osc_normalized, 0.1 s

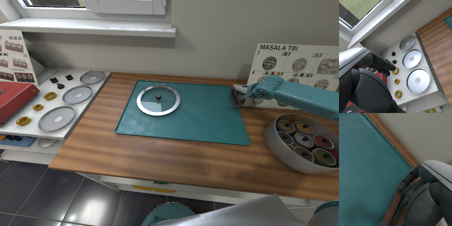R 562 -453 15, 5 -2 -100, 98 -17 5, 39, tips 16 9 117, 15 84 114, 6 43 69. L 387 415 398, 0 0 -100, -100 0 0, 96, tips 15 12 123, 21 -106 124, 4 -106 125. Base. Head -11 50. Camera 169 -15 493, 62 -13 -77, -20 -98 0

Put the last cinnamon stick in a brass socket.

[0.005, 0.025, 0.056, 0.000, 0.000, 0.000, 0.49, 0.000, 0.000, 0.000, 0.000, 0.000, 0.000, 0.000, 0.000, 0.000, 0.000, 0.000, 0.000, 0.000, 0.000, 0.000, -1.00, 0.000, 0.000, 0.000, 0.000, 0.000, 0.000, 0.000, 0.000, 0.000, 0.000, 0.000, 0.000, 0.000, 0.000]
